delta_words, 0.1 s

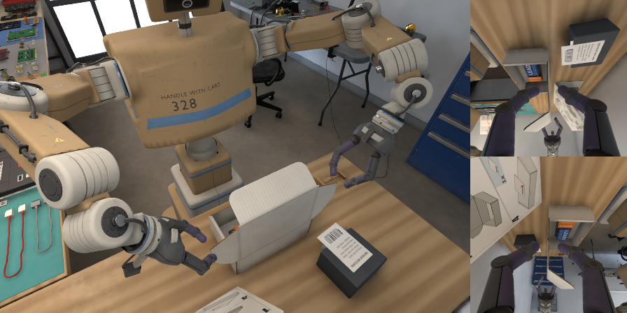R -75 501 258, 50 82 28, -48 0 88, 30, tips 0 -23 146, 0 23 147. L 251 499 440, -50 82 -28, 48 0 -88, 29, tips 0 23 146, 0 -23 147. Base. Camera 717, -2 69 72, 100 3 0

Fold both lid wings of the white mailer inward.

R right 2 down 1 away 1 tipaway 0 close 7t500505500i500494500 L left 2 down 2 near 1 close 6t500495500i500505500
